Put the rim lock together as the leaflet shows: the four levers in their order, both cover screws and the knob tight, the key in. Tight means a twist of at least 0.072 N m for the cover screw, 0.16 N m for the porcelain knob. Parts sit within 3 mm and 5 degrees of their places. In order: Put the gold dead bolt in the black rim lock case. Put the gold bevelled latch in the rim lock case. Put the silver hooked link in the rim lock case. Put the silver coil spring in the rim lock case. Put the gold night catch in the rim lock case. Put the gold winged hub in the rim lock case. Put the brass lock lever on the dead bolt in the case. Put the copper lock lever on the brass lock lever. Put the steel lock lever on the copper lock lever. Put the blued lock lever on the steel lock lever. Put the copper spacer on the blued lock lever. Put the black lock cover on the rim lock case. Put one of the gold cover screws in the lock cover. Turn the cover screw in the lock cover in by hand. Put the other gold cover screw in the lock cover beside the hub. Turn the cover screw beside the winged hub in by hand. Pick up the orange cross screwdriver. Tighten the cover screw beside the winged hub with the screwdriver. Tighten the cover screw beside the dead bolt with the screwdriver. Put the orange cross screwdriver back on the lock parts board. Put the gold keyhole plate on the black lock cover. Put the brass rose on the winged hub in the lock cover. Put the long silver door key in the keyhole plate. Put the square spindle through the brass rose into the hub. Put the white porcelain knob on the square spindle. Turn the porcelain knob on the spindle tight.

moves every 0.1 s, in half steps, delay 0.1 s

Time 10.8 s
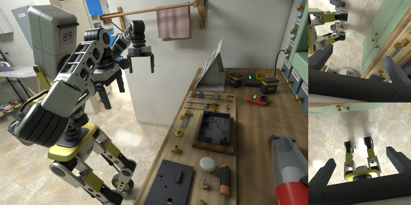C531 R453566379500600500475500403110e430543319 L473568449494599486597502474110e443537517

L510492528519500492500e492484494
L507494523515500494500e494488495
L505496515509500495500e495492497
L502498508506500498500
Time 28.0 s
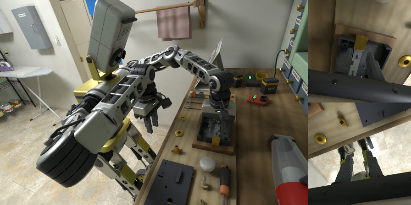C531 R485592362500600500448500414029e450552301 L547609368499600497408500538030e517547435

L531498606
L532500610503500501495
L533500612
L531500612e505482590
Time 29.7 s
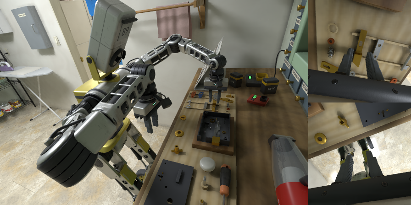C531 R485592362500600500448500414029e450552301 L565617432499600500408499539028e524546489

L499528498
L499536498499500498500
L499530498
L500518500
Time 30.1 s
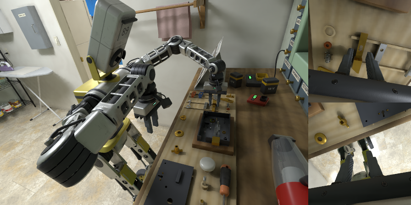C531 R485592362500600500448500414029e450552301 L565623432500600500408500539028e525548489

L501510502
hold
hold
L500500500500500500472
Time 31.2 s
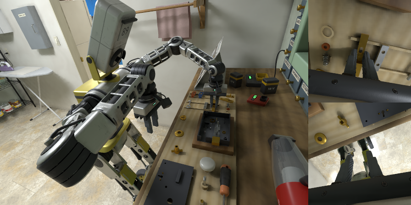C531 R485592362500600500448500414029e450552301 L565625432500600500408500539013e526549489

L486434469500546500500
L477422453500570500500
L471440443502588499500
L470470439502596499500
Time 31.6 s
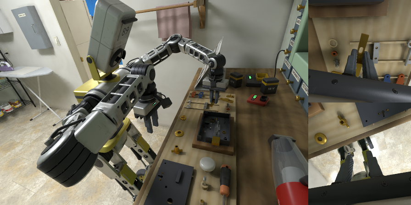C531 R485592362500600500448500414029e450552301 L562612426500600500426500567013e525545486

L469490437500598500500
L469498437499598503500
L469500437500600500500e506506455
L472500438500600500500e503504454
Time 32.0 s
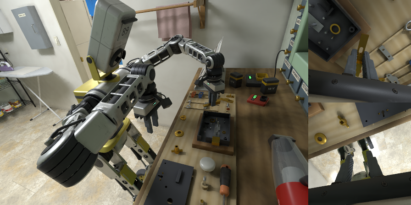C531 R485592362500600500448500414029e450552301 L555608412500600500490500599013e526545477

L469500437500598500500
L469500437500598500500
L469500437500600500500
L470500439498600501500
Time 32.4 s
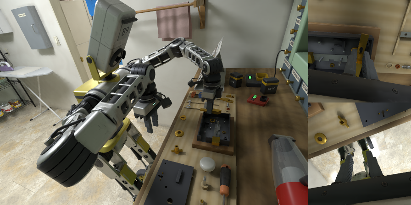C531 R485592362500600500448500414029e450552301 L548608398500600501561499579013e527547466

L470500439498598501500
L471500436500598500500
L471500436500598500500
L471504443500592500500
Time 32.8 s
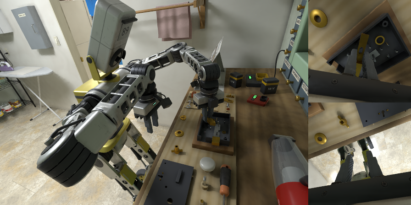C531 R485592362500600500448500414029e450552301 L542608384500600500599500516013e526551455

L479514457500570500500
L485520472498546501500
L492514486498522501500
hold
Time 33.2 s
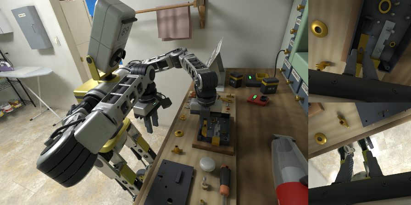C531 R485592362500600500448500414029e450552301 L537611375500600500593500463013e524555445

hold
hold
L501504502
L501508502
L500510500
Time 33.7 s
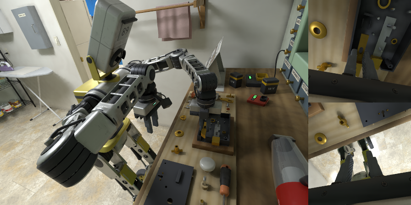C531 R485592362500600500448500414029e450552301 L536611374500600500592500461013e524555445

L500510500
L500510500
L500510500
L500510500
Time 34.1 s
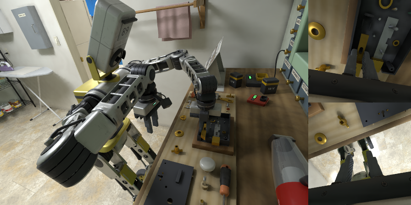C531 R485592362500600500448500414029e450552301 L537614374500600500592500461013e525556445

L500510500
L500510500
L500510500
L500510500
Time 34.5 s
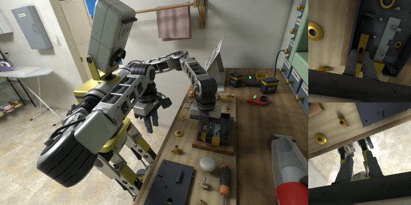C531 R485592362500600500448500414029e450552301 L537616374500600500592500461013e525558445

L500510500
L500510500
L500510500e499498498
hold
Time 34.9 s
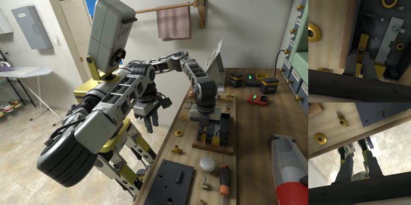C531 R485592362500600500448500414029e450552301 L537618374500600500592500461013e525559445

hold
hold
L499500498498502501500
L499502498500502500514
L499502498500500500504
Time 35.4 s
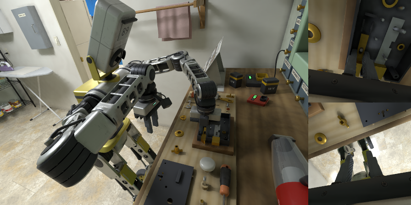C531 R485592362500600500448500414029e450552301 L537619374500600500592500461013e525558445

L496500500
L496486501
L501468502
L504450509500494500500
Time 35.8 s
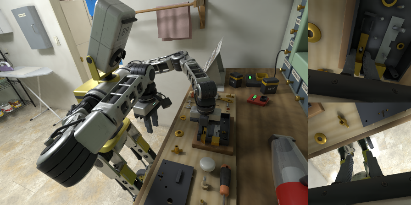C531 R485592362500600500448500414029e450552301 L536618374500600500592500461017e525558445

L505444519500486500500
L514460546500466500500
L523484575500446500540
L529496596500432500540
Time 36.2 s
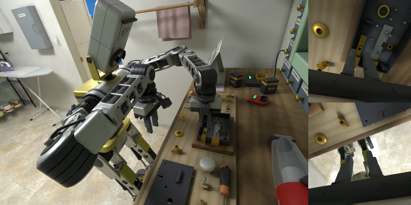C531 R485592362500600500448500414029e450552301 L538608379500600500596500473017e525552450

L530498604500424500540
L531500608501422502521
L531500608501422502500e494486595
L531502608502422499500
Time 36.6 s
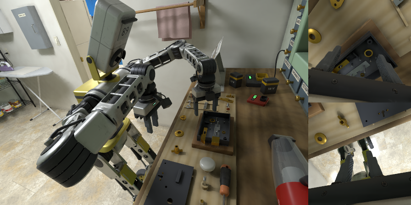C531 R485592362500600500448500414029e450552301 L545607401500600499596500528078e528550472

L531506608502422499500
L531522606501424502500
L527538597501428502500
L520538574500446500500
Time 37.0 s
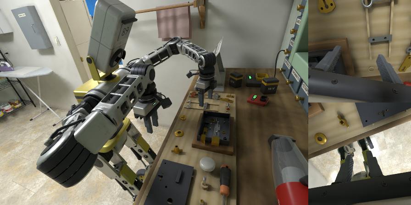C531 R485592362500600500448500414029e450552301 L552610425500600499564500577078e525549492

L514528546502466499500
L506516521502484499500
hold
L500500500
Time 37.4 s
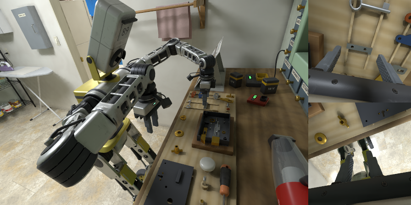C531 R485592362500600500448500414029e450552301 L555616436500600500539500592078e523552500

hold
hold
L500506500
L499514498
L500528500
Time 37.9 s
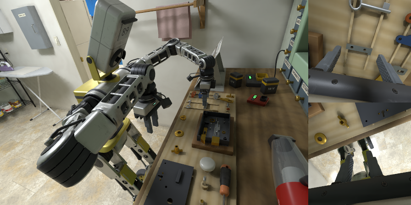C531 R485592362500600500448500414029e450552301 L555617436501600500540500592078e523553501

L500534500
L498530501e503504497
L500520500
L499508498500500500500
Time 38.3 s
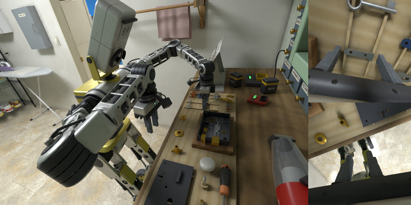C531 R485592362500600500448500414029e450552301 L555623436500600500540500592078e524555500

hold
hold
L501500502500500500460
L501500502500500500460
L500500500500500500460
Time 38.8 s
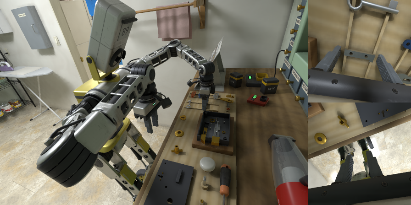C531 R485592362500600500448500414029e450552301 L555624436500600500540500592078e524555500

L500500500500500500490
L500500500500500500490
L500500500500500500490
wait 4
L500480496500506500500
L497458488500520500500
L496438474500546500500
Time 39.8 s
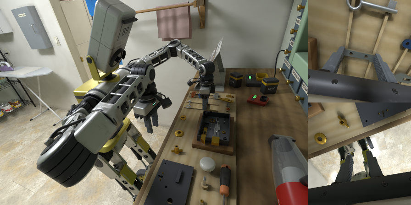C531 R485592362500600500448500414029e450552301 L555623436500600500541500591063e524554500

L495432459500570500500
L493450449500588500500
L492476445500596500500
L492494445501598502500e513500452
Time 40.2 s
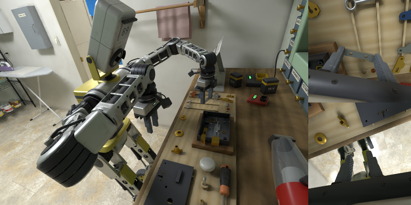C531 R485592362500600500448500414029e450552301 L554610428500600500579500561063e525550494

L492500445500598500500
L492502445500598500500
L492500445500600500500
L493500443500600500500
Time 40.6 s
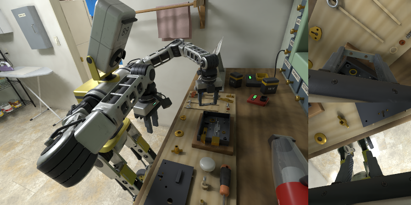C531 R485592362500600500448500414029e450552301 L552609416500600500600500491063e528552484

L493500443500598500500
L492500445498598501500e504506451
L492500445498600501500e502504450
L492500445500600500500
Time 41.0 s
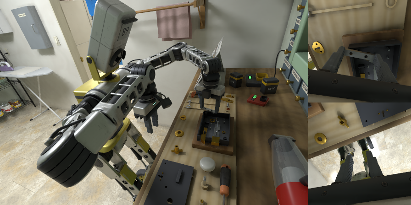C531 R485592362500600500448500414029e450552301 L550609405500600501574501432063e529554472

L492502445499598498500
L492506445499596498500
L493514449500592500500
L495520461500572500500
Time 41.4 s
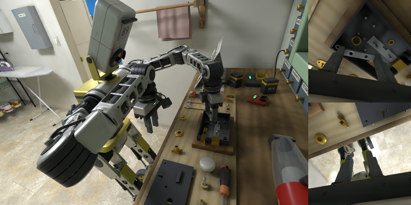C531 R485592362500600500448500414029e450552301 L548610391500600500499500400063e529556461

L497524475500546500500
L497516488500522500500
hold
hold
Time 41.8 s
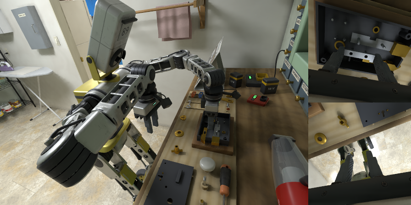C531 R485592362500600500448500414029e450552301 L547614385500600501461500408063e529560455

L501500502
hold
hold
L500500500501500502500
L500502500502502506500
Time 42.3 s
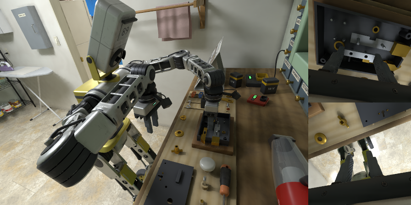C531 R485592362500600500448500414029e450552301 L547614385500600500461500408063e529560455

L499502498504502509500
L499502498504500511500
L499504498504500509500
L500508500
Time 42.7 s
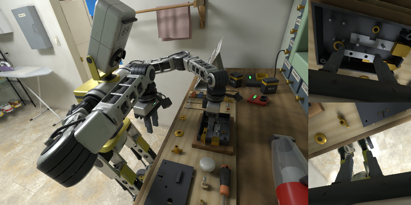C531 R485592362500600500448500414029e450552301 L547615385494600503460500408063e528561452

L501510502
L501512502
L500512500
L500512500
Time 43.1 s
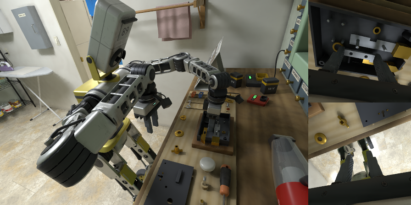C531 R485592362500600500448500414029e450552301 L547617385492600504460500408063e528562452

L500508500
hold
hold
L500500500
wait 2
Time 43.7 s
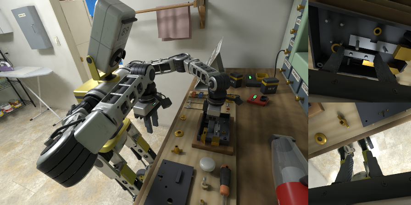C531 R485592362500600500448500414029e450552301 L547618385492600504460500408063e528563452

hold
L500500500500500500514
L500500500500500500505
hold
hold
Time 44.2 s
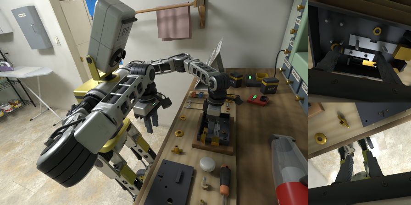C531 R485592362500600500448500414029e450552301 L547618385492600504460500408077e528563452

hold
hold
hold
hold
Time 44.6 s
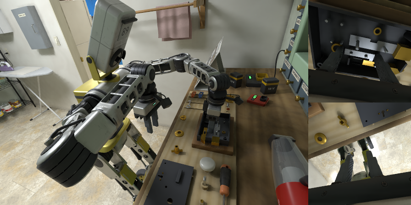C531 R485592362500600500448500414029e450552301 L547618385492600504460500408068e528563452

L500494500
L500480500
L507464506500492500500
L520452522499476498500
L535454544499458498500
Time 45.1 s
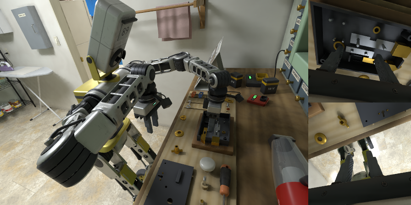C531 R485592362500600500448500414029e450552301 L547614386492600503462500407068e528561452

L552472568499436496500
L567492583500418496460
L572500590500412496460
L572502590500412496467
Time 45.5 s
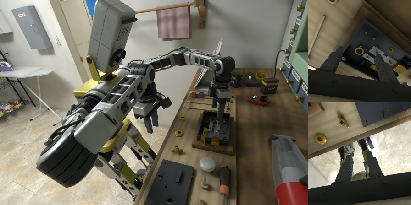C531 R485592362500600500448500414029e450552301 L558607399494600500507500400059e530558464

L572506592502412495500
L572516592503412497500
L570534591503414497500
L561546579503424497500
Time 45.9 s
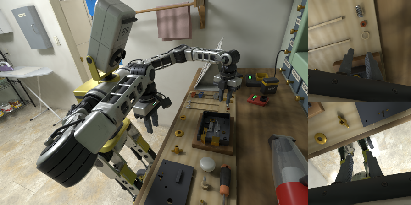C531 R485592362500600500448500414029e450552301 L574609419498600498568500427026e530559476

L543542556504444499500
L526528533504468499500
L511512513502486499500
hold
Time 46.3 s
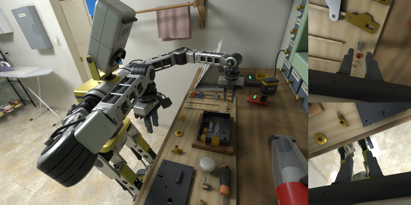C531 R485592362500600500448500414029e450552301 L584617432500600500593500462026e531563480

L500500500
hold
L500502500
L499508498
L499518498e501500497
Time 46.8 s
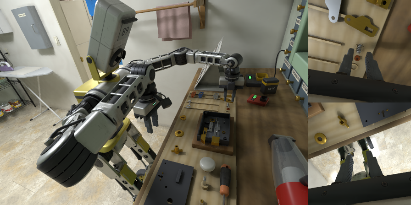C531 R485592362500600500448500414029e450552301 L585618433500600500593500464026e531563480

L500530500500498500500
L500534500
L500528500
L500516500
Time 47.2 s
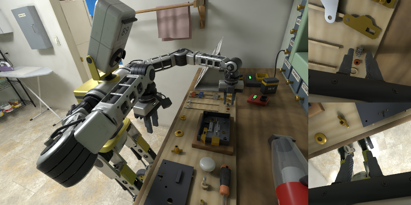C531 R485592362500600500448500414029e450552301 L585623432500600500594500465026e531565480

hold
hold
L500500500500500500474
hold
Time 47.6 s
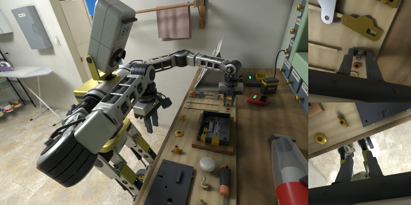C531 R485592362500600500448500414029e450552301 L585626432500600500594500465026e531566480

hold
hold
hold
hold
L502500499500496500514
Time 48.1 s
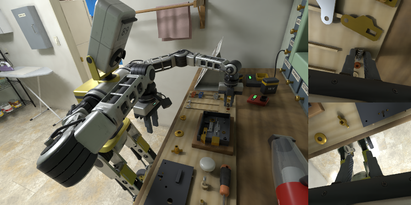C531 R485592362500600500448500414029e450552301 L585626432500600500593500463019e531566480

L502500499500496500505
L500500500
hold
hold
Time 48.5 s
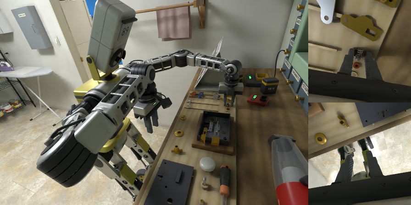C531 R485592362500600500448500414029e450552301 L585626432500600500593500464024e531566480

L500498500
hold
L500498500
L500498500500500500476
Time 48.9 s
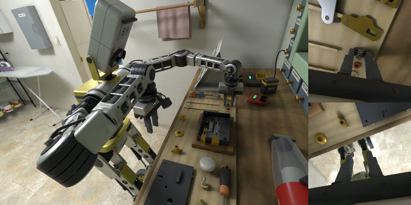C531 R485592362500600500448500414029e450552301 L585625432500600500594500465024e531565480

hold
hold
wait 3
L499484498
L495464493
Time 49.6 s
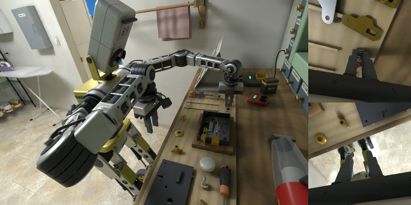C531 R485592362500600500448500414029e450552301 L585625432500600500594500465011e531565480

L478440476
L460426458500502500500
L442438439
L427462423500502500500
